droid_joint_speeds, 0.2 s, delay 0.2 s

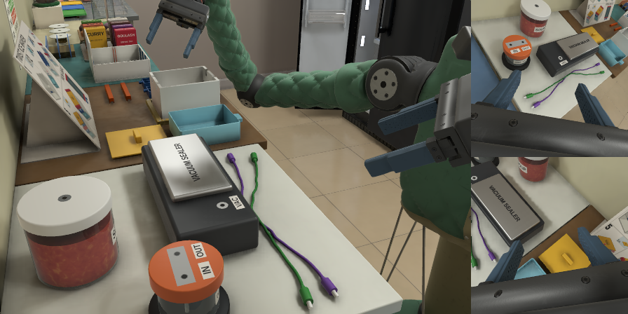R joints 10 70 40 124 -85 95 -21, 540 -561 270, 67 31 -68, 65 -69 32, 82. L joints 65 37 -22 131 -91 88 26, 590 93 293, 36 -75 -55, -85 -50 14, 82. Torso joints 480. Camera 1015 383 539, -51 -72 -48, -82 58 -1

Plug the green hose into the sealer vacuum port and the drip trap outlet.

[-0.14, 0.50, -0.37, 0.14, 0.14, 0.16, 0.25, 0.43, 0.35, 0.03, -0.66, -0.15, 0.13, 0.34, -0.60, 0.43, -0.001]
